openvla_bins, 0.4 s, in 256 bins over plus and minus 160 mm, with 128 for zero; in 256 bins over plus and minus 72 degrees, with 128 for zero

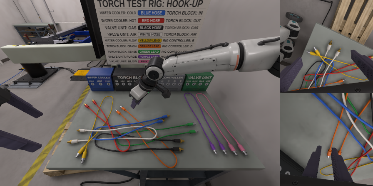R -24 58 543, -30 54 79, -64 50 -58, 27. L -338 116 332, 17 67 73, -56 -54 63, 128. Base. Head -2 41. Camera 491, 0 -76 -65

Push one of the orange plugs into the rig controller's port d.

74 124 160 130 128 131 53 128 128 128 128 128 128 255 128 128 128 128 128
